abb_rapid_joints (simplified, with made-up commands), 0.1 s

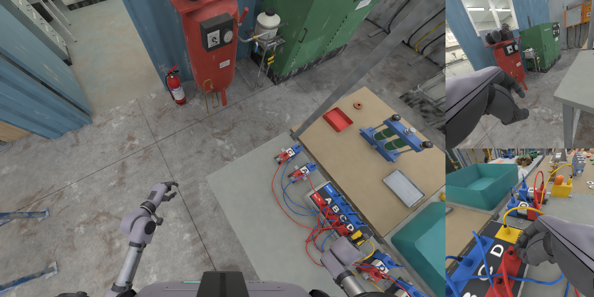R joints -57 39 105 -11 -68 -164, 83 -587 80, 48 -36 -80, -80 -56 -22, 0, tips 11 49 120, 21 55 124, 5 43 70, -11 40 62, -27 38 57. L joints -40 17 123 42 -28 -8, 297 240 115, 23 -40 -89, -96 6 -28, 12, tips 15 -27 125, 22 -65 125, 5 -44 74, -11 -40 66, -27 -38 60. Torso joints 606. Base. Head 0 69. Camera 215 0 893, 36 0 -93, 0 -100 0
T_ROB_R: MoveAbsJ [-57.2,38.8,105.3,-11.1,-68.3,-164.0], v10, fine, tool0;
T_ROB_R: g_MoveTo 0.0;
T_ROB_R: Set_thumb [11.4,49.4,120.4];
T_ROB_R: Set_index [21.1,55.0,124.3];
T_ROB_R: Set_middle [5.0,43.3,70.3];
T_ROB_R: Set_ring [-11.4,40.2,62.5];
T_ROB_R: Set_little [-27.2,37.9,56.6];
T_ROB_L: MoveAbsJ [-40.0,17.1,122.8,41.9,-28.4,-8.3], v10, fine, tool0;
T_ROB_L: g_MoveTo 12.2;
T_ROB_L: Set_thumb [14.7,-27.3,124.6];
T_ROB_L: Set_index [22.1,-65.3,125.3];
T_ROB_L: Set_middle [5.0,-43.6,73.8];
T_ROB_L: Set_ring [-11.3,-39.7,66.1];
T_ROB_L: Set_little [-27.1,-37.8,59.5];
Set_torso [606.2];
Set_base [0.0,0.0,0.0];
Set_head [0.0,68.8];

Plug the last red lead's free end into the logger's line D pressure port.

T_ROB_R: MoveAbsJ [-56.8,38.9,105.0,-11.1,-68.1,-164.2], v30, fine, tool0;
T_ROB_R: Set_thumb [15.4,31.4,124.4];
T_ROB_R: Set_index [21.6,59.8,125.5];
T_ROB_R: Set_middle [5.0,43.8,74.6];
T_ROB_R: Set_ring [-10.8,40.2,66.5];
T_ROB_R: Set_little [-26.8,37.2,60.0];
T_ROB_L: MoveAbsJ [-39.7,16.9,122.7,41.9,-28.6,-8.4], v20, fine, tool0;
T_ROB_L: Set_thumb [14.8,-27.3,124.7];
T_ROB_L: Set_index [22.5,-64.8,124.9];
T_ROB_L: Set_middle [5.0,-43.6,74.0];
T_ROB_L: Set_ring [-11.4,-39.7,66.2];
T_ROB_L: Set_little [-27.4,-37.7,59.0];
Set_base [-0.2,0.0,0.0];
